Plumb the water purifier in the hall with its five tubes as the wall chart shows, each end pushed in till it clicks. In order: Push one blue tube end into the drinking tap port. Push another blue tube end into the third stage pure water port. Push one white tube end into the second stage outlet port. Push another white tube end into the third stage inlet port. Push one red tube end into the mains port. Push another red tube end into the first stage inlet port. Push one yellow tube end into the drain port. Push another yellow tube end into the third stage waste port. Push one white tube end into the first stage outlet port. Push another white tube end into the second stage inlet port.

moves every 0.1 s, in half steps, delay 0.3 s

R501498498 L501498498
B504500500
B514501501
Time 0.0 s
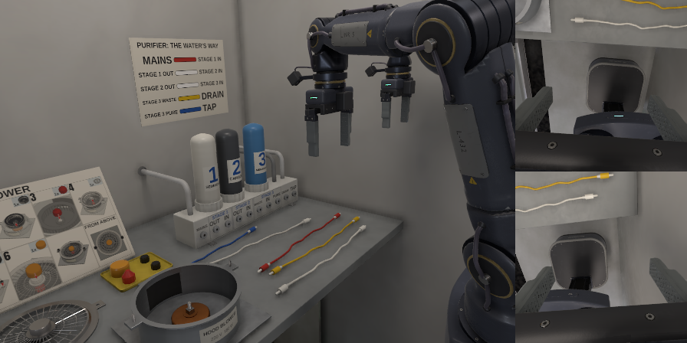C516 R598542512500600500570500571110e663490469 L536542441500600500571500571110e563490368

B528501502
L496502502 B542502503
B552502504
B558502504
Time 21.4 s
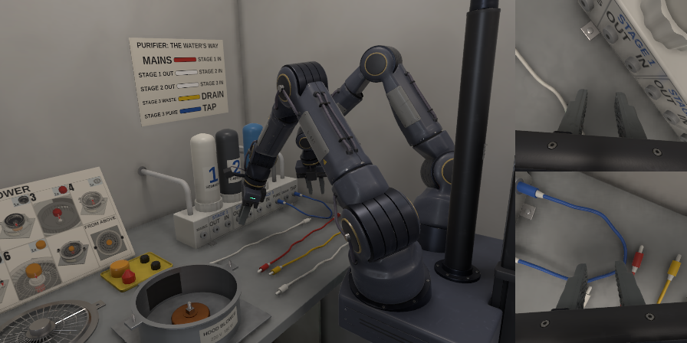C516 R546607554518593531594492468031e583499503 L478613514465593513492483598031e523507452

R476512473502532504500 L449502419491462498500
R476512473502530504500 L452500419491464498500
R476512473503530506500 L451498417491464495500
R480510477503526503500 L458500430491468495500
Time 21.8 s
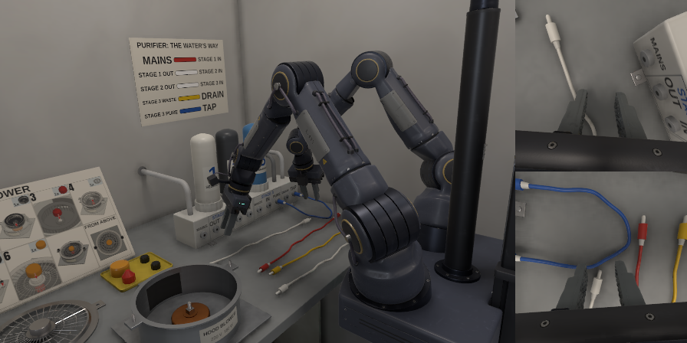C516 R540610548522594526583496444031e574503500 L465614494466594494461492592031e519506449

R486508482503520503500 L467500444493474496500
R494504489501512501500 L481500464497484497500
L492498485
hold
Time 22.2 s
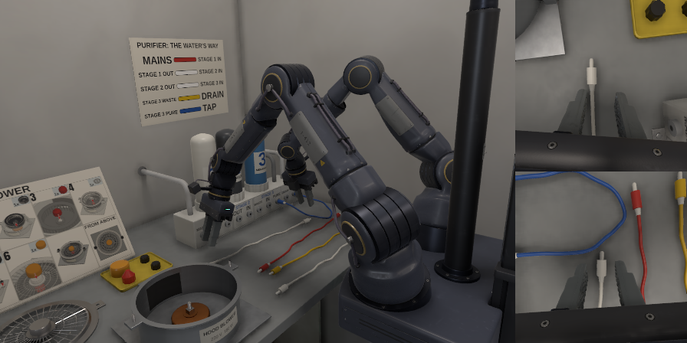C516 R535613543525594523569499428031e569506497 L456614478472594480439499579031e514508447

L503498500
hold
hold
hold
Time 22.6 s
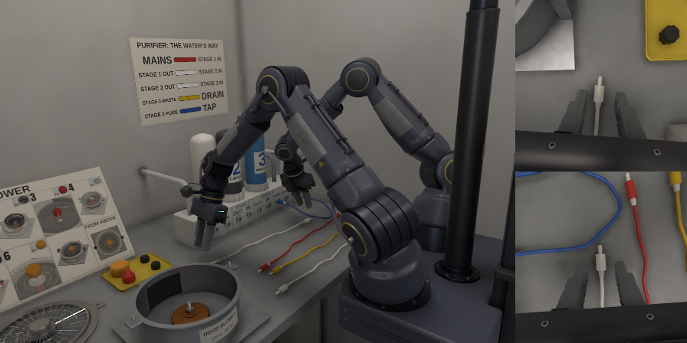C516 R534613542526594523567500426031e569506496 L454614475474594478436500577031e513508446

R501500501 L503498500
hold
R503498500
hold
hold
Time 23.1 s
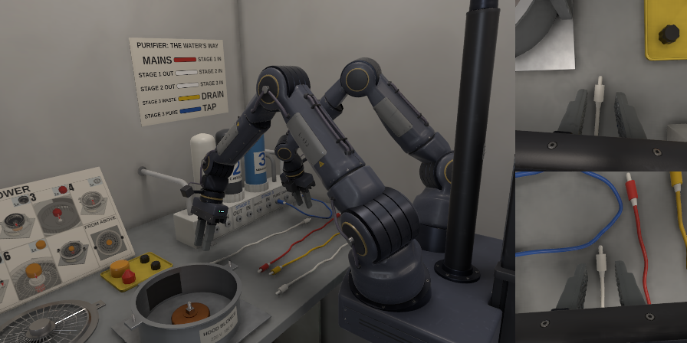C516 R534614542526594523567500426031e568506496 L454614475474594478436500577031e513508446

R503520500500502500500 L503518500
R503540500500504500500 L503538500
R501552501 L501552499
R501550501500502503500 L503550497499500501500
R503548500500504503500 L504546498
R503538500 L503536500
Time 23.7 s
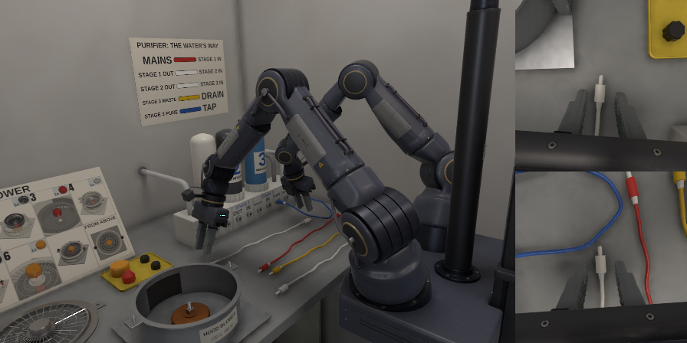C516 R535618542526594522566500425031e566508497 L454618475474594478436500577031e512510448

R503520500 L501520499
R501506499 L501506499
hold
hold
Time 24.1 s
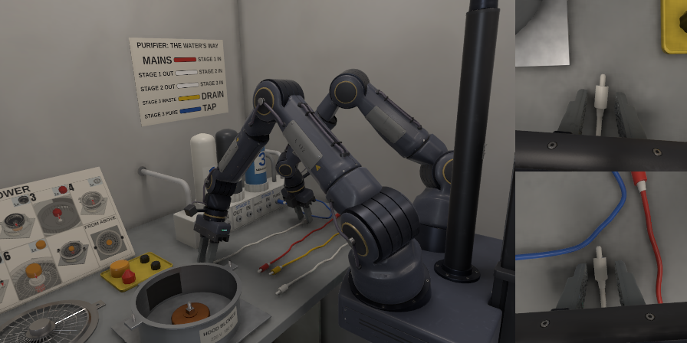C516 R535629543526594522564500423031e561514499 L454629475474594477436500576031e510516454

hold
R503498500500500500469 L503498500500500500469
hold
hold
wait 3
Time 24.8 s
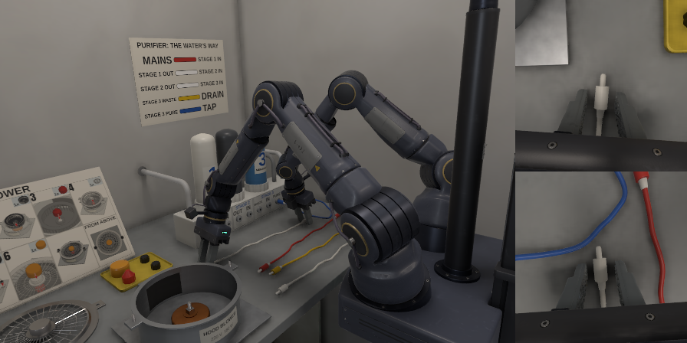C516 R535629542526594522564500423031e561514499 L454629475474594477436500576031e510516454

R503496497 L500494500
R511476485500492500500 L501474501500508500500e499486483
R520452475500482500500 L504452504500516500500
R523440469500474500500 L507440504501526501500
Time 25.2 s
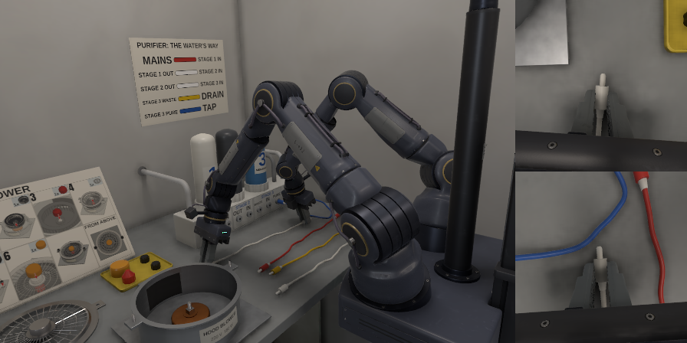C516 R535629542526594522564500423013e561514499 L454629475474594477436500577013e510516454

R519440474500468500500 L507440507500534500500
R506448484501464499500 L506446508500536500500
R495456493501462499500 L506456508500536500500
R489466498499464499500 L509466511500536500500
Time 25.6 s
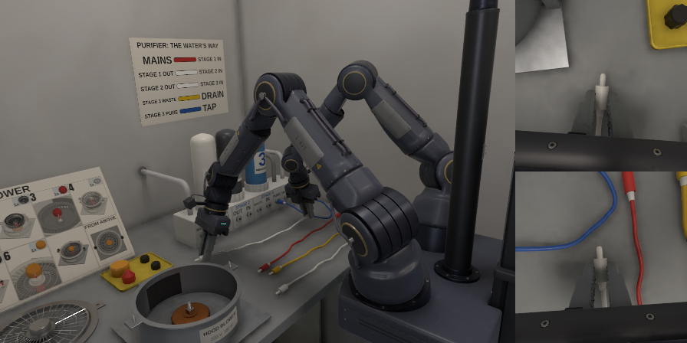C516 R538619537522594525575500434013e571504494 L455619476470594482448500585013e513508446

R487472505499464499500 L513472515500534500500
R488482513500464500500e522492520 L518482522500532500500
R490490518500464500500 L523490526500530500500
R491496522500466500500 L523494529500528500500
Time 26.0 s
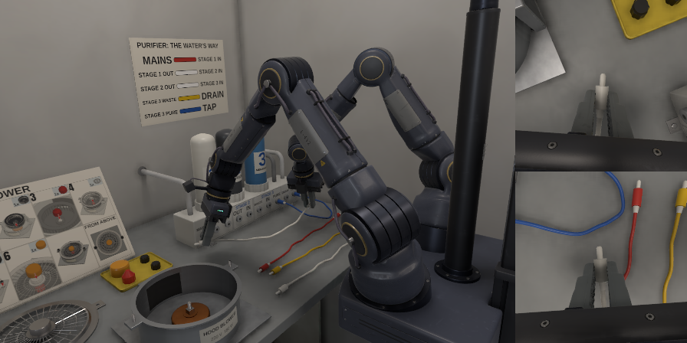C516 R537611536516594530589500454013e576499493 L456611478467594489470500595013e514503440

R491496522499464501500 L525496528500530500500
R490496520499464501500 L525496528500530500500
R490496520501464501500 L527496530500530500500
R487498520501464501500 L526496531500528500500
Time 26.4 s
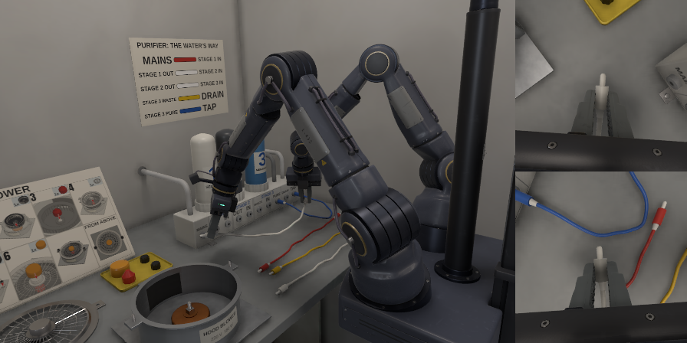C516 R534609540508594533598499479013e581498497 L460609483465594497492500600013e515501437

R485498519500464500500 L526498534501528499500
R483498522500464500500 L530500541501530499500
R481502521500464500500 L531502547501530501500
R477504520500464500500 L532504554501530501500
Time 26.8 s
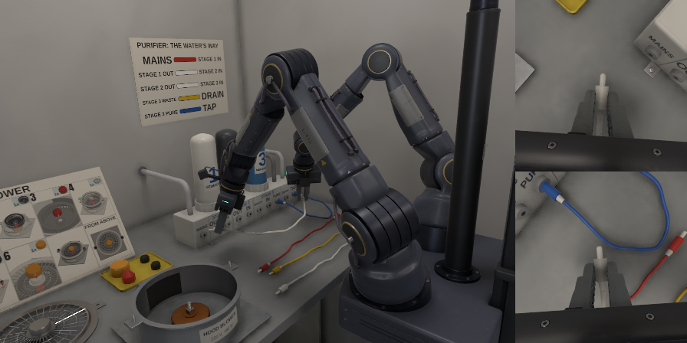C516 R531608545497594534600500510013e584498503 L466608491466594505517500599013e515501437

R473506521500464500500 L535506559500530500500
R468508520500464500500 L539508565500530500500
R466508520499464501500 L540508569500528500500
R466510520499464501500 L540508572500528500500
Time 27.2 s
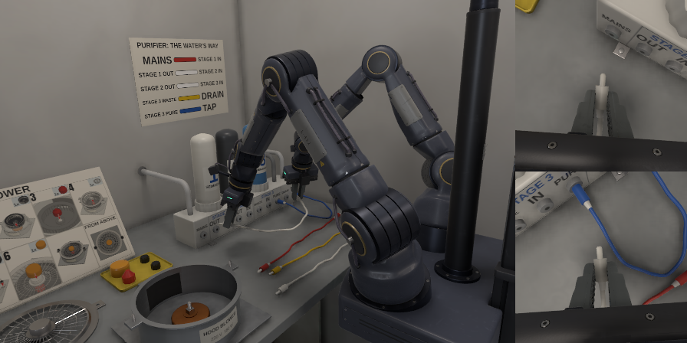C516 R527609549489594532594500533013e586499508 L471609500467594513536500593013e515502439

R467512519501466501500 L538512572501528499500
R464522519501468501500 L535522569501526499500
R464532516500472500500 L526532561501522501500
R472538513500484500500 L512538543501514501500
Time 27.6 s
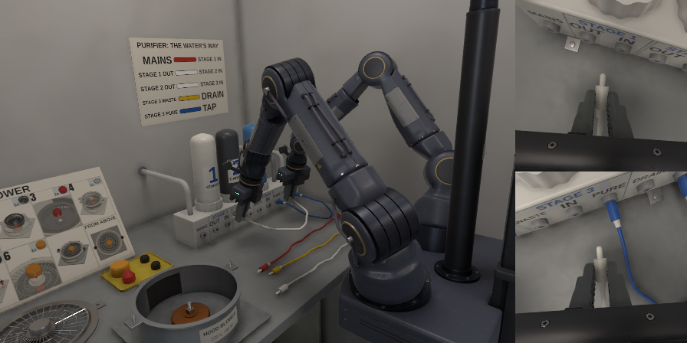C516 R520611554481594527582500557013e585504516 L480611515471594519555501583013e515506446

R481538509 L503538527e484536529
R490522502 L498522509
R497506497
R503498497500498500500 L500498497
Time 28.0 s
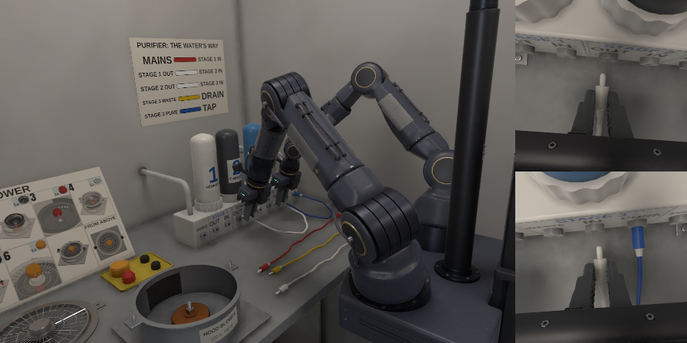C516 R512618558476594523569500572013e582511523 L485618529474594523568500573013e514514455

hold
R501498499500500500500 L501500499
hold
hold
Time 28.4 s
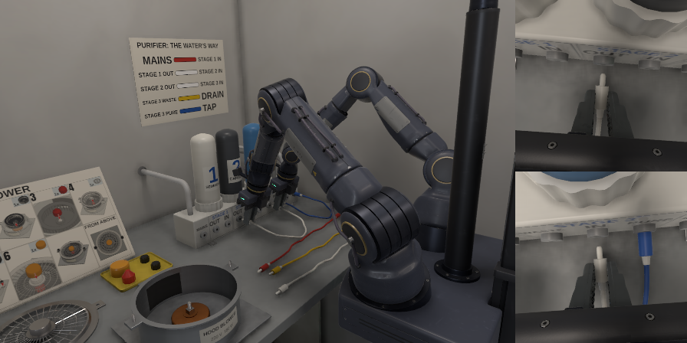C516 R511621558476594523569500573013e580513524 L484621530475594524568500573013e512516456

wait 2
R493498505501500501500 L493498505
R485496511503500503500 L485498511500502500500
R481498515 L481498515
R482498516 L481498515
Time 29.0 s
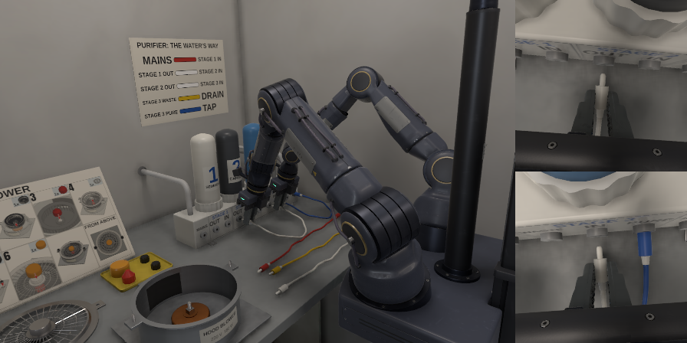C516 R511621558476594523569500573013e579513524 L484621530475594524568500573013e512517456

R481496518 L480498519501500501500
R478496521 L478496521
R481496518502500504500 L481496518
R486496512
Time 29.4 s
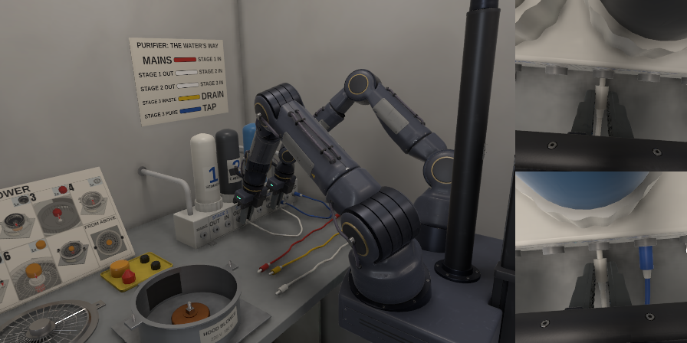C516 R507621561476594524569499573013e578516526 L481621533475594523569500573013e510520458

R497498500 L497498503
R505498494 L504498496
R507498493 L505498494
hold
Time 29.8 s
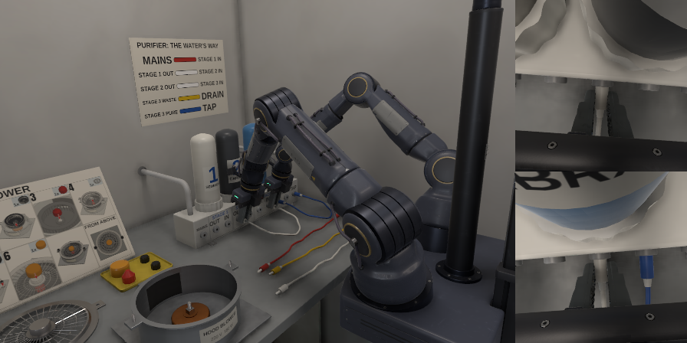C516 R506621563476594523569500573013e577517526 L480621534476594523569500573013e509521458

hold
R505498494500500500518 L504498496500500500518
hold
hold
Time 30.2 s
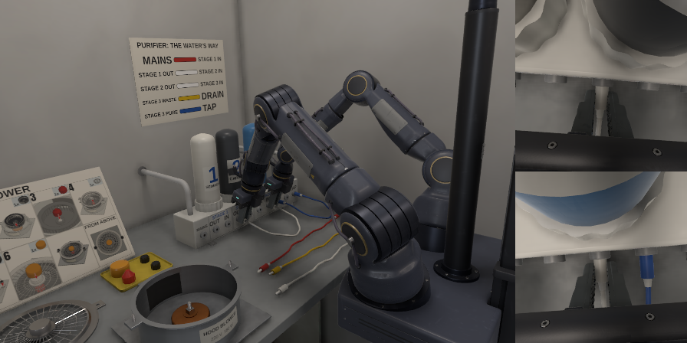C516 R506621563474593524569500573013e578515526 L480621534475594524569500573013e510520458

hold
hold
hold
R501494499 L500496497
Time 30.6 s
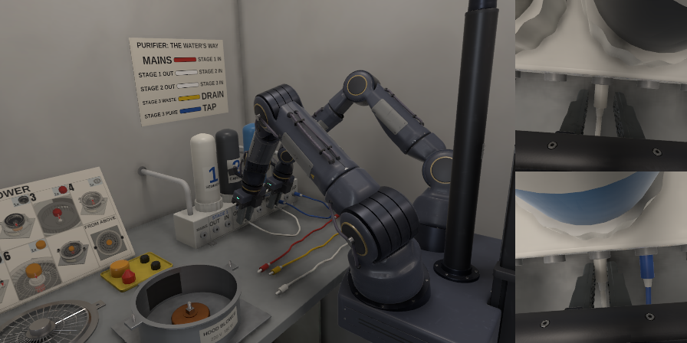C516 R506621562474593524569500573018e578515525 L480621534475594524569500573031e510519458

R507472493 L507470493
R514452488500502500500 L513446482500496500500
R529450486500514500500 L517448467500484500500
R540466485500524500500 L515470454500472500500
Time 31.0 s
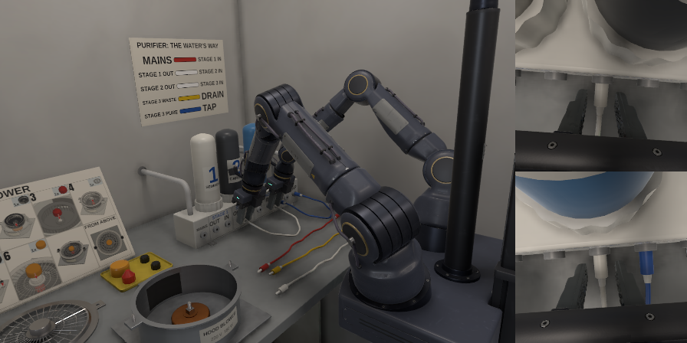C516 R507620562474594524569500573031e578515525 L480621534475594524569500573031e510519457

R545484486500530500500 L510488450500466500500
R546494491499534499500 L509496449500464500500
R546500491499534499500 L509500449500464500500
R546502491501534499500 L509502449500462500500
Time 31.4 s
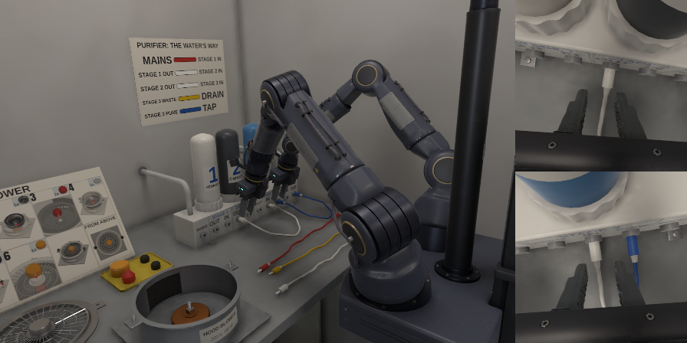C516 R512612559476593526575500566031e583508520 L483612527472594521560500580031e515511452

R545502489501534499500e499488477 L509500449497462500500
R545500489500534500500 L510502450497464500500
R545500492500534500500 L509502451500466500500
R545502489500534500500 L509500449500464500500
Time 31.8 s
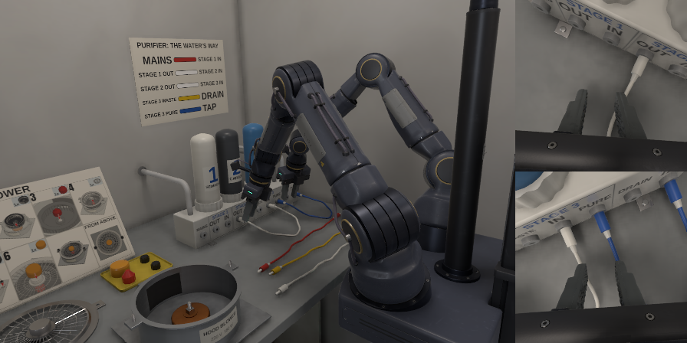C516 R524612557485594532591500542031e584502513 L485612515467594512533500595031e523506451

R545502489500534500500 L509500449500464500500
R545502489500534500500 L512502451500464500500
R545502489499534499500 L512502448500464500500
R546500488499534499500 L512500448500464500500
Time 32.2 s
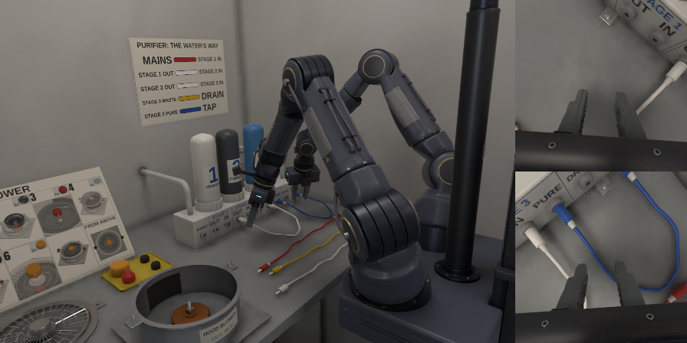C516 R532612556493594534598500520031e584500509 L487612506465594503509500600031e527503450

R546500488500534500500 L510500450500464500500
R545500489500532500500 L512502451500464500500e504494493
R545502489500534500500 L512502448499464499500e502494491
R546502488500534500500 L512502448499464499500e507494493
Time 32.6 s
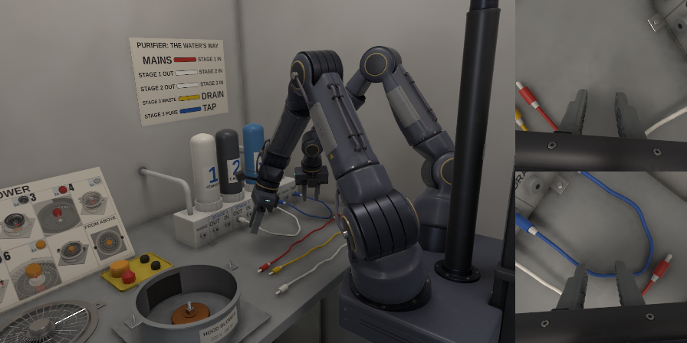C516 R543613554503594534600500491031e584498504 L489613494466594493479500598031e532501448

R546502488500534500500 L513500450500464500500e507494493
R546500488500534500500 L513500450500464500500e505492491
R543500488500532500500 L512502451500464500500
R543502488500532500500 L512502451500464500500
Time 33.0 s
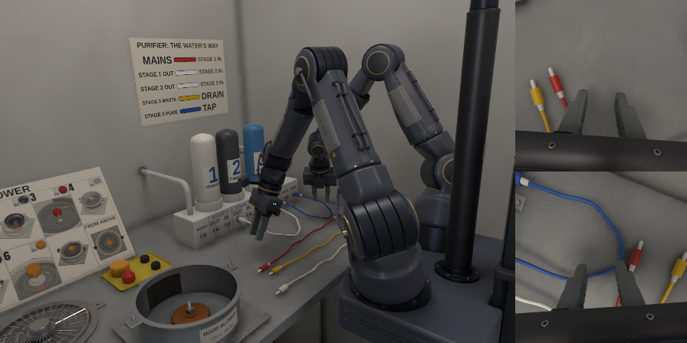C516 R553613552511594532594500466031e585497501 L492613483470594484453500588031e533499446

R536502490499526499500 L509500460500472500500
R526500492499520499500 L507500469500478500500
R515498495500512500500 L505500483500488500500
R506498497
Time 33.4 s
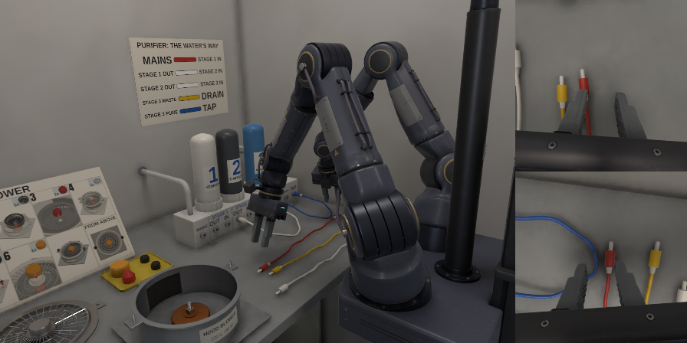C516 R562614549519594529583500445031e586496500 L494614473475594476431500573031e534497444

hold
hold
hold
R501518499 L501518499500498500500
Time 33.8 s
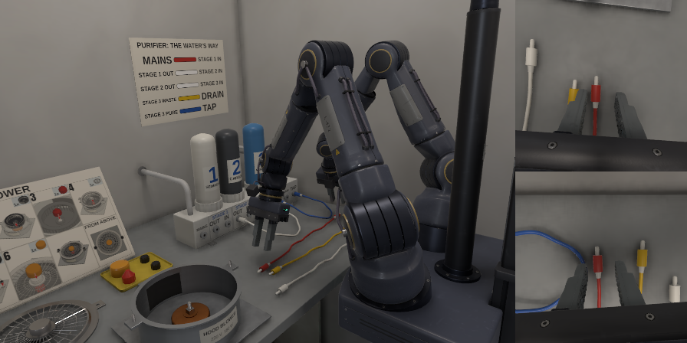C516 R565614549521594527579500439031e586496500 L495614470477594475426500567031e535497444

R501538499501502499500 L501538499500496500500
R503550500 L500550500500496500500
R500550500500502500500 L503550500500496500500
R501546499500504500500 L504544498501496499500
R501536499 L501536499501496499500
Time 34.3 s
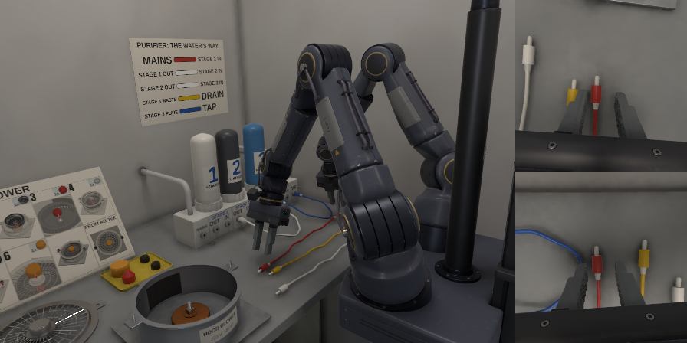C516 R565618549522594527579500438031e582498500 L495618470477594474425500566031e534499447

R501520499 L501520499
L501506499
R503506500
hold
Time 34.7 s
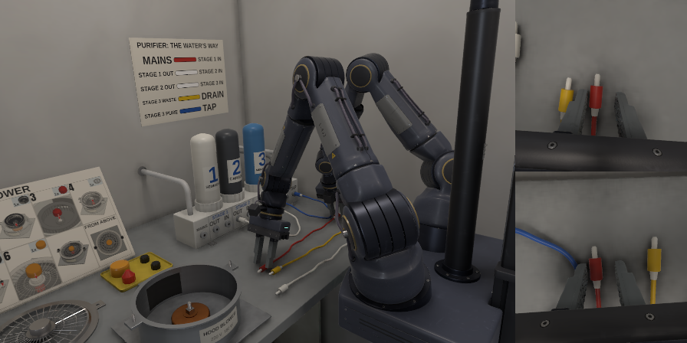C516 R565628549522594527577500437031e573504502 L495629470479594473423501564031e532506455

hold
hold
R503504497499500499469 L501498499500500500469
hold
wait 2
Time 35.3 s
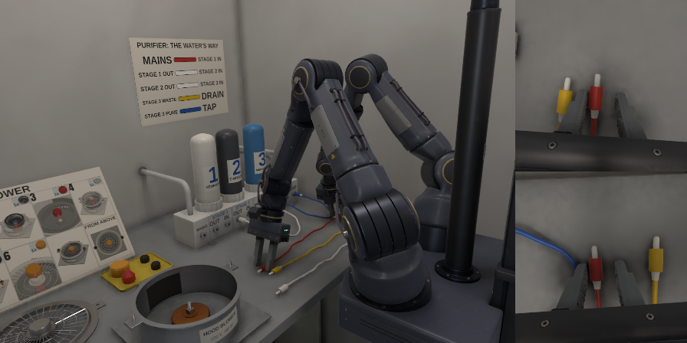C516 R565628549522594527577500437031e573504502 L495629470479594474423500564031e532506455

hold
hold
hold
hold
hold
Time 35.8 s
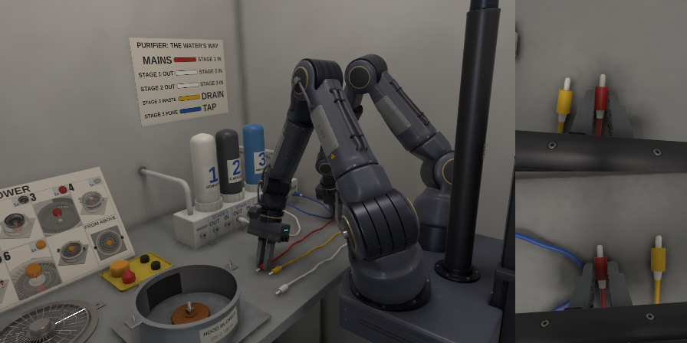C516 R564628549521594528577501437014e573504502 L495629470479594474423501564014e532506455

hold
R504484496499490499500 L501478501500512500500
R503460494499478499500 L502454504500524500500
R497440494500468500500 L503438506501532501500
R490434493500464500500 L503434506499534501500
R478440491500462500500 L493442507499538501500
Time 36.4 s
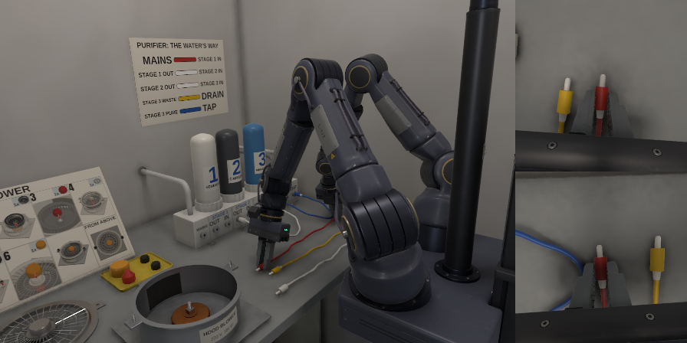C516 R564626549520594528581500441013e577501501 L495626470477594475427501568014e533502451

R467454489501462499500 L483456506500538500500
R455472487501464499500e520492499 L472472504500538500500
R444484484500466500500 L462484503500538500500
R440490483500466500500 L459490503500538500500
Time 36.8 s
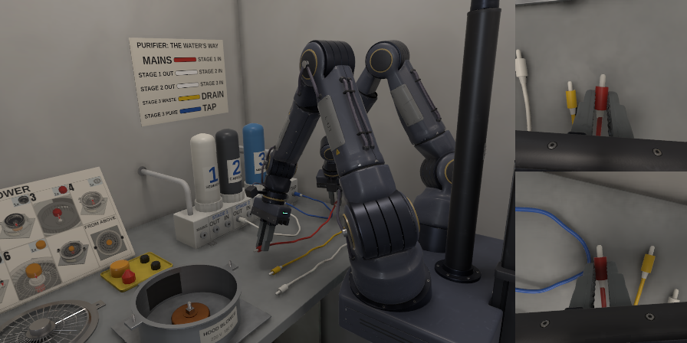C516 R561613547512594532593500465013e589494498 L494613472471594482448500585014e535495440

R438492482500466500500 L461492505500538500500
R438492482500466500500 L462492503500538500500
R438494482500466500500 L459492503501536501500
R432494479501466501500 L459492503501538501500
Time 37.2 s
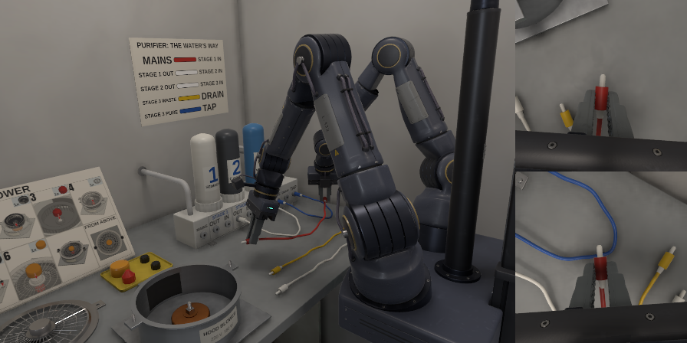C516 R549610544504594535600499490013e589494498 L486610473467594491475501597014e529494435

R428496475501464501500 L459494506500538500500
R422496473500464500500 L458494511500538500500
R416500470499466501500 L457496512500538500500
R408504465499466501500 L458498513501538501500
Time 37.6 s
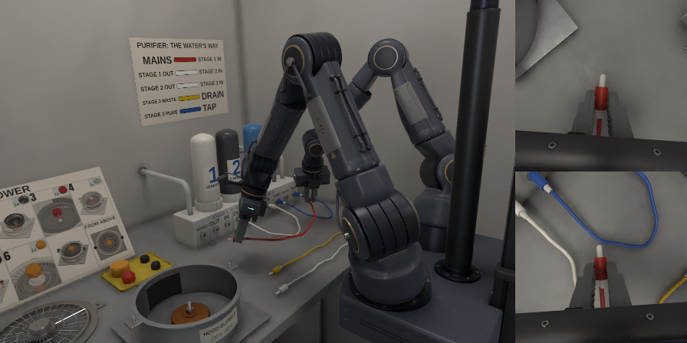C516 R536609541496594535599499513013e586496498 L478609474466594499499500600014e525494430

R403506461501466501500 L458500516501538501500
R397506458501466501500 L457502518500538500500
R395508458501466501500 L458502519500536500500
R393508457499466501500 L458502519500536500500
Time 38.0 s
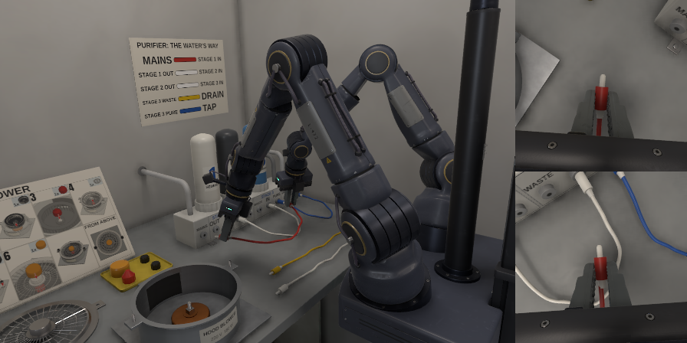C516 R518609534487594533593499538013e579499499 L469608477467594509527500596014e517496426

R397510458499468501500 L460502520500536500500
R406518464500472503500 L464504519501532501500
R419528473501476501500 L473508518501526501500
R444536487501486501500 L482510516500516500500
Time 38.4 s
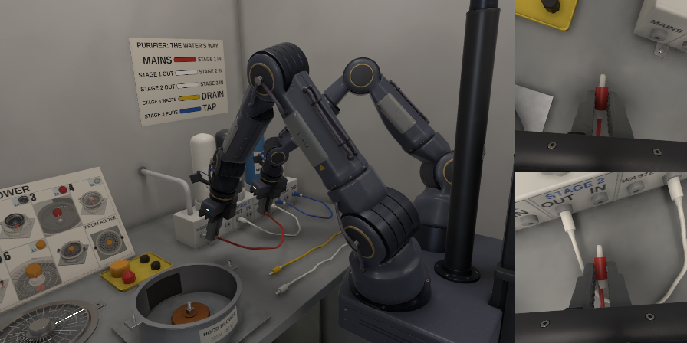C516 R492611524478594528578499562013e565510500 L458609481471594519555500583014e505501422

R470540500499494501500 L494512513500506500500
R490526505 L502506507
hold
L503498500
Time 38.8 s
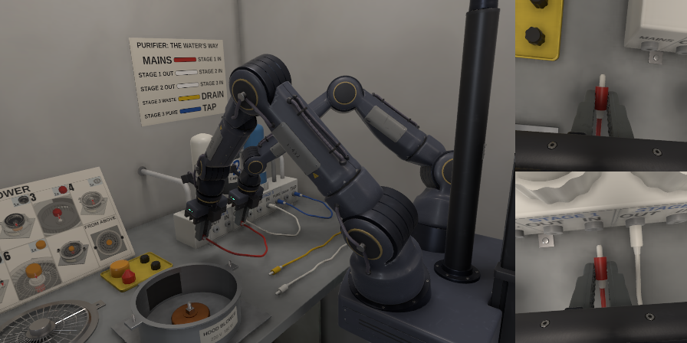C516 R477617519475593525569499573013e557519500 L452611485475594523568500573014e500505421

hold
hold
hold
hold
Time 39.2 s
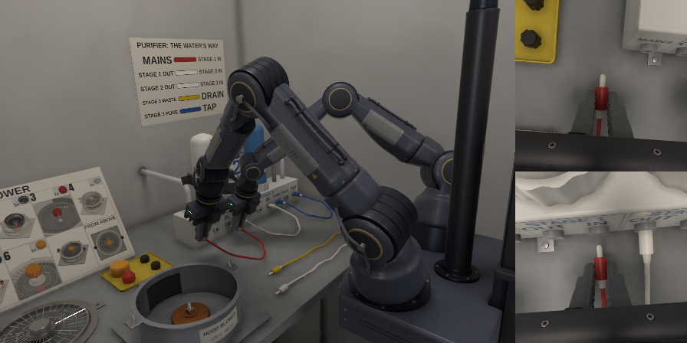C516 R476621520474593525568500573013e556521500 L452612486475594524568500573013e500506422

R501498499
R499496501
R493494510501502501500
R488494516
R484496521
R483498519
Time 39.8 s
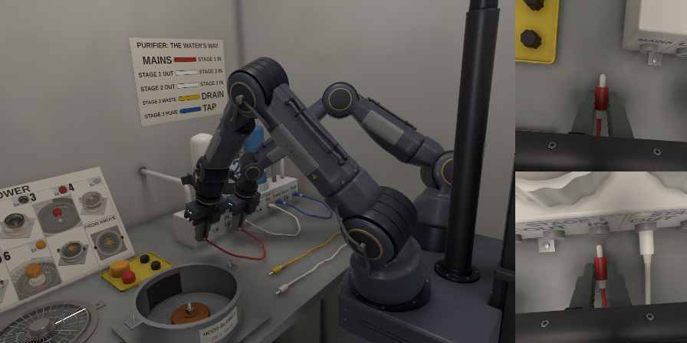C516 R475620520474593525568500573013e555522501 L452612486475594523568500573013e500506422

R481496521
R483496519
R484496518
R493496507
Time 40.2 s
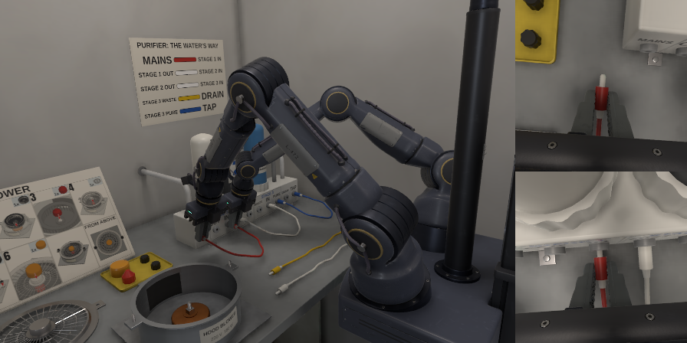C516 R472620524475594525569499573013e554525502 L452612486474594524568500573013e500506422

R501498499
R507498495
hold
R507498495
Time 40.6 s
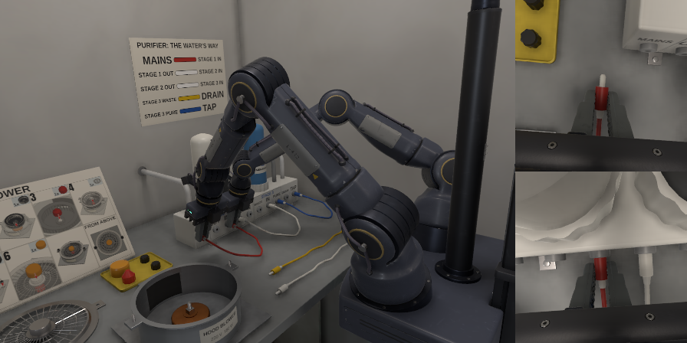C516 R471620524475594524569499573013e553526503 L452612486475594523568500573013e500506422

hold
hold
R503498500500500500500
hold
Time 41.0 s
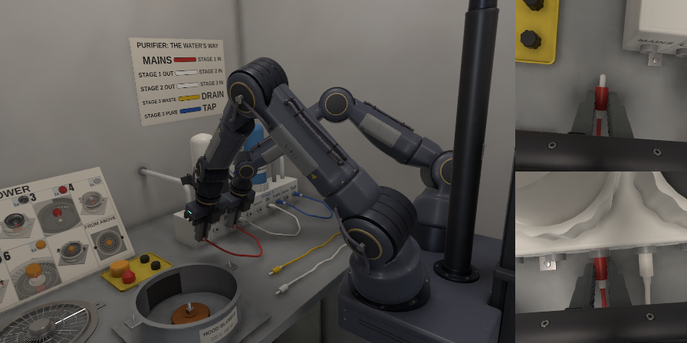C516 R471620524473593526569500573013e554525502 L452612486475594523568500573013e500506422

hold
hold
R504498498500500500518
hold
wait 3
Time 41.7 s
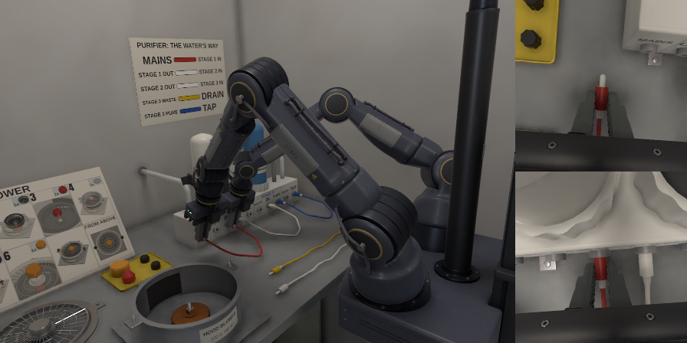C516 R471620524473593526569500573013e554525502 L452612486475594523568500573013e500506422

hold
R504490498 L504498501
R514462491 L506498505
R532440489500506500500 L513500515500502500500
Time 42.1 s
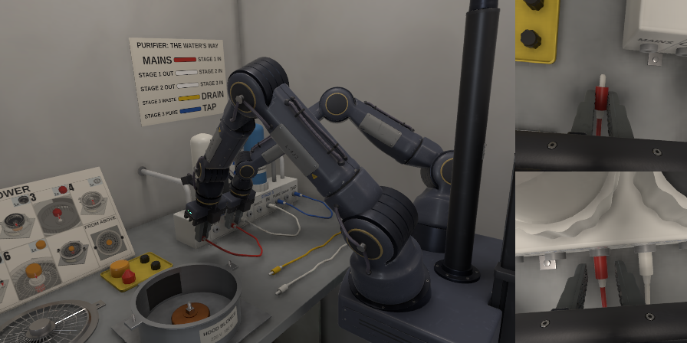C516 R471620524473593526569500573031e554525502 L452612486475594523568500573013e500506422

R560438503500518500500 L526500537
R583450519500530500500 L532506554
R596460528500536500500 L528520558
R593470528499536499500 L518532549
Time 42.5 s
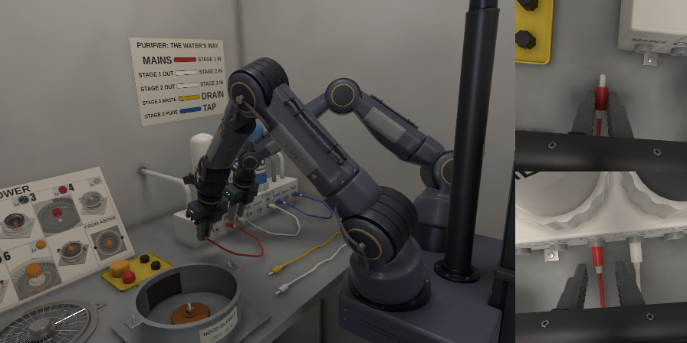C516 R478610523475593527573500569031e560516500 L455612490475594524569500573013e500506425

R575478525499530499500 L507536534500500500500
R552484517500520500500 L501532520
R526492507500510500500 L499516507
hold
